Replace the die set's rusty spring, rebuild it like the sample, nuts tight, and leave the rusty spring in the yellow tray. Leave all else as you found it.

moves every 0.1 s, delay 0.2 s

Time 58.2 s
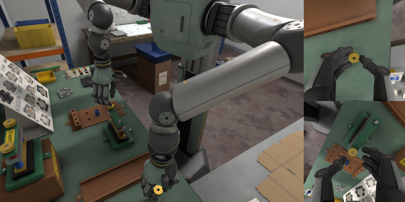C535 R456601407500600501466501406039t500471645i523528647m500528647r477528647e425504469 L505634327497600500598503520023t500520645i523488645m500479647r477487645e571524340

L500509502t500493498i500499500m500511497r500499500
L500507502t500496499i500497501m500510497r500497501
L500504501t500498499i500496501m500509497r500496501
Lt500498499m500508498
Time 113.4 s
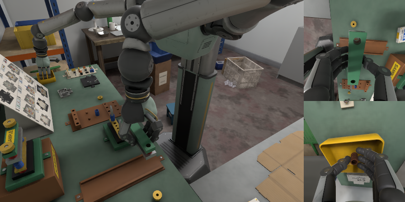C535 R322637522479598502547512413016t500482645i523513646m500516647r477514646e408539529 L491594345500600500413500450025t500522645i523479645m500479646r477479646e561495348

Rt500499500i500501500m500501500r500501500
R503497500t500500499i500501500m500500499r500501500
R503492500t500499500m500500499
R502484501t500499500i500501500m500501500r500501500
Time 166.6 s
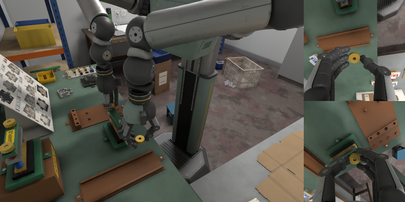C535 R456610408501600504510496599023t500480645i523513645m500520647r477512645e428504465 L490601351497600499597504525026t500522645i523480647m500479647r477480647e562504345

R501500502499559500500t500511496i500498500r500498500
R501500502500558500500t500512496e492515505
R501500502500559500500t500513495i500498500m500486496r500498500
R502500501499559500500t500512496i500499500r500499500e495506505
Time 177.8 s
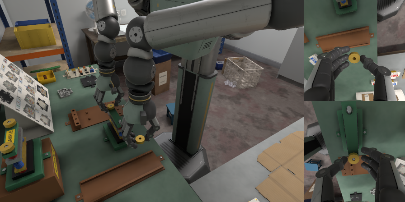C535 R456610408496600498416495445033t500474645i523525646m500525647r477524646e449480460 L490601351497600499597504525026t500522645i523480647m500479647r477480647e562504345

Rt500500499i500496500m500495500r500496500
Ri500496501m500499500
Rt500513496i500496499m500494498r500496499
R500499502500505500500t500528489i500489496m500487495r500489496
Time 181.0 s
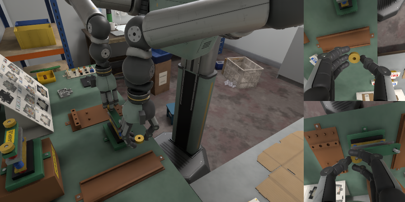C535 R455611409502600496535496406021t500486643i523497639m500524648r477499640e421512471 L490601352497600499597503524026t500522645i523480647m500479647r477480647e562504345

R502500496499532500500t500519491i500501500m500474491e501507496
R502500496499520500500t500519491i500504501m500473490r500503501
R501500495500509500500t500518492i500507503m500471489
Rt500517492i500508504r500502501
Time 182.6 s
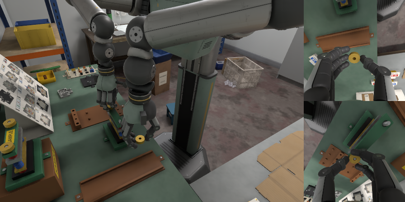C535 R457610408499600496471496404031t500478645i523502640m500527648r477508643e422513470 L490601351497600499597504525026t500522645i523480647m500479647r477480647e562504345

R499476505500497500500t500489499i500517503m500507499r500514502e503476507 L498499505500498500500
R498468511500492500500t500488500i500517502m500510499r500515501e499477514 L495499511500496500500
R494472526500480500500t500488500i500516501m500511499r500514501e491481527 L488500521499493500500
R489482542500467500500t500489501i500515501m500511500r500514501e485485540 L481500530499490500500
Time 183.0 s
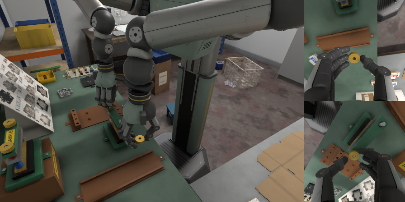C535 R456605408499600496473496404040t500473644i523520645m500530647r477522645e423506471 L490601352497600500597503526026t500522645i523480647m500479647r477480647e561504345

R485489554500458499500t500489501i500514501m500511500r500513501e483488550 L474501539500487500500
R484492559501453499500t500488500i500513500m500512500r500513500 L470501545500484500500
R485493558501452500500t500491500i500510500 L471502545500484500500
R487494554501455500500i500506500m500504500 L474502541500485501500
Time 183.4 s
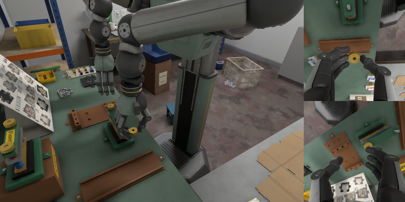C535 R452596424501600495518495402065t500460645i523538647m500543647r477538647e417498488 L482601363497600499592503540026t500522645i523480647m500479647r477480647e551504347

R490495547501462500500r500503500e495499548 L479502533500487501500e468502514
R492496537501469500500m500498500e498499539 L485502525500490501500
R494496525500478500500t500499500 L491504515500494500500
R497497514500487500500m500498500 L497506506
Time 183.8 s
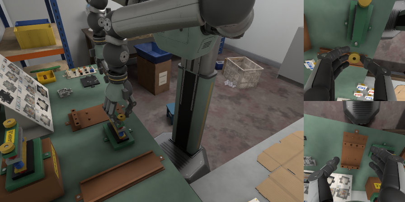C535 R446593448503600497574495433081t500452645i523547647m500550647r477547647e413497513 L470603381497600498581503559026t500522645i523480647m500479647r477480647e534505353

R500499507501493500500 L500505501
L501502500500500501500
L502500500
R501499500
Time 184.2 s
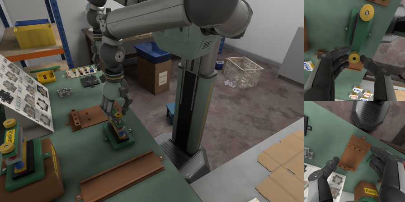C535 R444592456504600497588495453079t500451645i523547647m500548647r477547647e413498522 L467605386498600498577503563026t500522645i523480647m500479647r477480647e530507355

hold
hold
hold
hold
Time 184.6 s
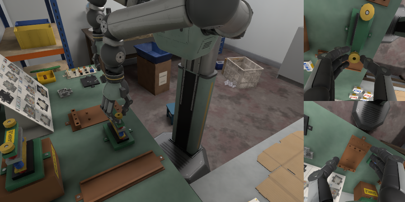C535 R444592456504600498588495453079t500451645i523547647m500548647r477547647e413498521 L468605386497600498577504563026t500522645i523480647m500479647r477480647e530507355

L502500499
R502499499
hold
hold
hold
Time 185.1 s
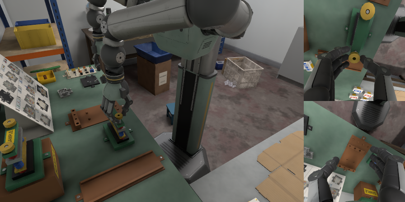C535 R444592455504600498588495453079t500451645i523547647m500548647r477547647e413498521 L468605385497600498577504563026t500522645i523480647m500479647r477480647e530507354

L501502501
L501505502
L502506502
L502506501
L501506500
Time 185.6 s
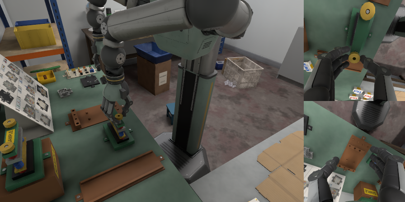C535 R444592455504600498588495453079t500451645i523547647m500548647r477547647e413498521 L468607386497600498577504563026t500522645i523480647m500479647r477480647e530508354

L501505500
hold
hold
L501500500
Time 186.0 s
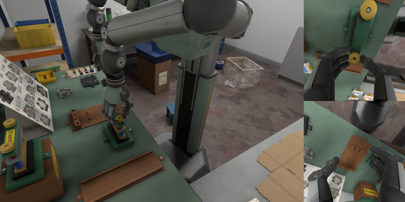C535 R444592455504600498588495453079t500451645i523547647m500548647r477547647e413498521 L468609386497600498577504563026t500522645i523480647m500479647r477480647e529509354

hold
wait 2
L501499500500505500500t500491497i500503499m500506498r500504499
L501499500500514500500t500480492i500509497m500512496r500510497
L502499500500532500500t500470485i500515494m500518493r500516494e501494501
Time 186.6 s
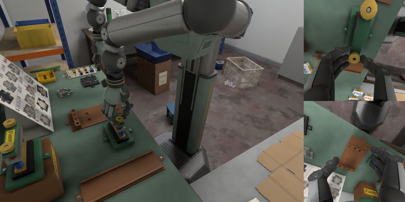C535 R444592455504600498588495453079t500451645i523547647m500548647r477547647e413498521 L468610386497600498578504563025t500522645i523480647m500479647r477480647e529510354

L502499500500550500500t500470484i500514495m500519493r500514494
L500499499500558500500t500473486m500521492r500509496e501489503
L499498499501559500500t500478490i500503500r500502500
L498498500501559499500t500481492i500498501m500520494r500498502e498488505
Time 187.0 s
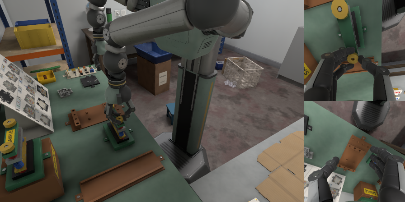C535 R445592455504600498588495453079t500451645i523547647m500548647r477547647e413497521 L469610386497600499599503511021t500516643i523494641m500477647r477495641e530508354

L498499500500560499500t500484493i500496502m500518495r500496502
L499498501500560500500t500487495i500495502m500516496r500496502e495487508
L499498501501560500500t500489496i500495502m500514496r500495502
L500499502501560499500t500491497i500496502e492488511
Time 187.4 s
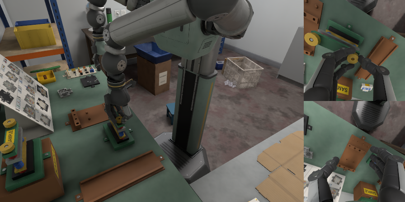C535 R444592455504600498588495453079t500451645i523547647m500548647r477547647e413497521 L469610385498600502572503430022t500517644i523493642m500477647r477494642e530503356

L500499502500560499500t500491497i500497501m500515496r500496501
L500499502500560500500t500491497i500498501e490486513
L501499502500559500500t500491497i500498501m500513497r500498501
L501500501500560499500t500491497
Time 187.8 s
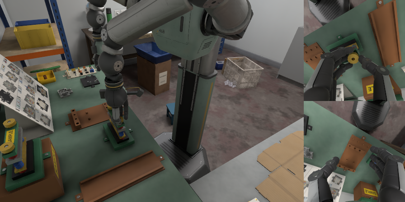C535 R444592455504600498588495453079t500451645i523547647m500548647r477547647e413498521 L468610385500600503490503401022t500518645i523489644m500478647r477489644e528497360

L501500501500560499500t500491497r500499501e492496509
L502499501501559499500t500492497i500499500m500510497r500499500e496504501
L502499501501559499500t500493497i500498500r500499500e497509497
L502500501500559500500m500510497e497510496
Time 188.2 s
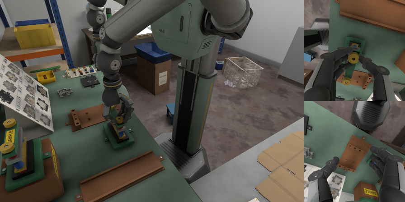C535 R444593455504600498588495453079t500451645i523547647m500548647r477547647e413498521 L468610385503600502416503446023t500519645i523488645m500479647r477488645e524492365

L502500501500559500500e498506498
L502500500500559499500t500489497i500501500m500512497r500501500e498503500
L502500500500559499500t500486495i500503499m500513496r500502499e497501502
L502499500500559499500t500485495r500503499e499501500
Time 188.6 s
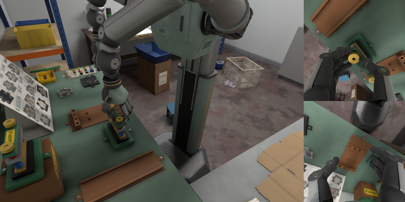C535 R444592455504600498588495453079t500451645i523547647m500548647r477547647e413497521 L467610385503600499405503531023t500520645i523486645m500479647r477487645e524495364

L503500500500559500500i500503499m500514495
L503500499501559500500t500487496i500501500m500514496
L503499499500560499500t500489496m500512496r500500501
L502500499500560499500t500490497i500499501m500511497r500499501e498486510
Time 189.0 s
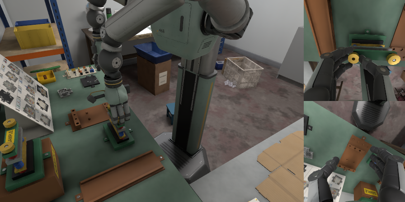C535 R444592455504600498588495453079t500451645i523547647m500548647r477547647e413498521 L467610386501600497464503593022t500519645i523489644m500479647r477489644e524495364

L502500499500556500500t500493498m500508498
L502500498500539500500t500498499m500503499r500500499
L501500498500520500500t500501500i500500499m500500499
L501500499500503500500m500499500
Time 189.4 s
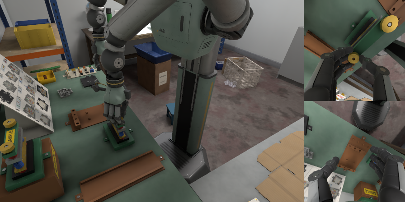C535 R444592455504600498588495453079t500451645i523547647m500548647r477547647e413498521 L468610386498600497546504589023t500519645i523488645m500479647r477489645e523489368

L501500499500489500500i500499500m500499500r500499500
L501500499500469501500t500500499i500498500m500499500r500498500
L501499500500450501500t500502499i500496500m500497500r500496500e503520485
L500499500500442501500t500506499i500491501m500494500r500490501
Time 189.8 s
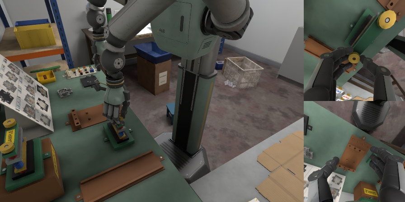C535 R444592455504600498588495453079t500451645i523547647m500548647r477547647e413498521 L468610386499600497543503590026t500522645i523488644m500478647r477489644e523489368

L501499499499441501500t500506500i500490502r500489502
L501499500499441500500t500505500i500491502m500497500r500490502
L501499501500442500500t500502500i500494501m500501499
L501499501500442501500
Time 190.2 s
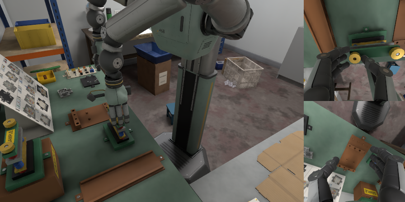C535 R444592455504600498588495453079t500451645i523547647m500548647r477547647e413498521 L468610385501600497459504591036t500527645i523479646m500473647r477480645e524496363

L501499500499441501500t500499500
L501500500499441500500m500501500e501513494
L501500500500441500500e501508496
L501499500499441501500r500499500
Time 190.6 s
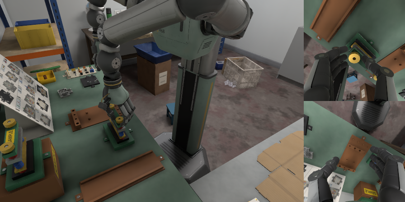C535 R444592455504600498588495453079t500451645i523547647m500548647r477547647e413498521 L468610385503600499403503525036t500528645i523475646m500474646r477476646e525503359

L502499500499441501500e505511493
L502500500500441501500
L501500501500441501500
L502499500500441500500e504509495
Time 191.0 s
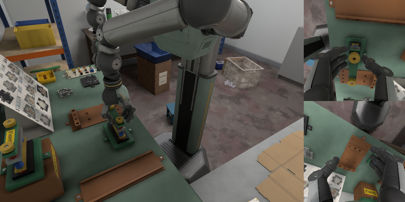C535 R444592455504600498588495453079t500451645i523547647m500548647r477547647e413498521 L468610385503600502419503441035t500527645i523475646m500474646r477475646e527507356

L502499500500441500500
L501499500499441500500e503500498
L501500501500441500500e501499500
L501499501500441501500
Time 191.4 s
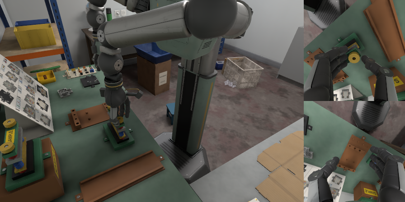C535 R444592455504600498588495453079t500451645i523547647m500548647r477547647e413497521 L468610385500600504496504400035t500527645i523475646m500474646r477475646e530512353

L502499501499441501500e502508497
L501499500499441500500e499498501
L501499500500441501500e499499501
L501499501500441501500e498501501
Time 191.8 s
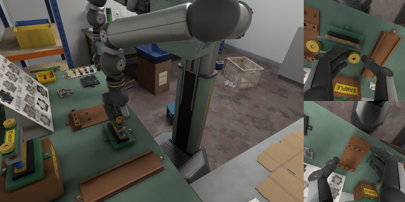C535 R444592455504600498588495453079t500451645i523547647m500548647r477547647e413498521 L468610385498600502575503434035t500527645i523475646m500474646r477475646e531513352

L501500501500441501500e497498502
L501500500500441501500
L501499501500444500500t500499500i500501500m500501500r500501500e496505501
L501499501500459500500t500495500i500504500m500505500r500504500e495499503
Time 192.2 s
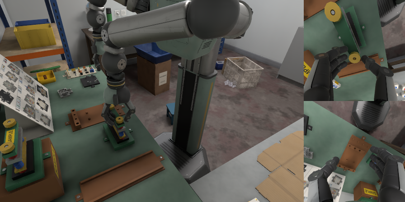C535 R444592455504600498588495453079t500451645i523547647m500548647r477547647e413497521 L468610385496600499599504516035t500527645i523475646m500474646r477475646e531512353

L501499500499478500500e496492504
Lt500495500i500504500m500505500r500504500
L501499500500498500500t500501500i500504500m500505500r500504500
L501499500i500504500m500500499
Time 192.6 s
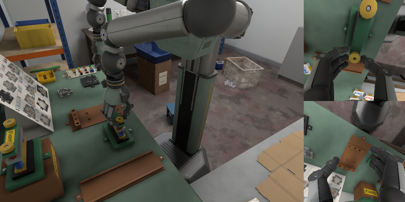C535 R444592455504600498588495453079t500451645i523547647m500548647r477547647e413497521 L468610385498600498578503563028t500524645i523478646m500478647r477478646e529511354

Lm500499500r500504501
L501499501500501501500t500490497i500503499m500505498r500503499
L501499501500506501500t500475490i500510496m500514496r500510496
L501499500500514500500t500463480i500517493m500522492r500517493
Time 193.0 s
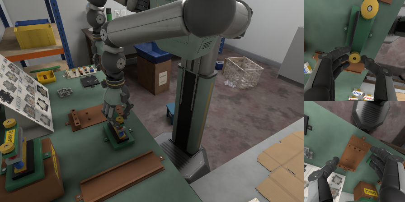C535 R444592455504600498588495453079t500451645i523547647m500548647r477547647e413498521 L468610385498600498577503564029t500525645i523482646m500478646r477482647e529511354

L501499500500532500500t500463479i500516493m500524491r500516493e500493502
L499499499500549500500t500466481i500511496m500527490
L498499499501557500500t500472485i500504499r500504499e501488503
L497498499501559500500t500478489i500498502m500524492r500498502
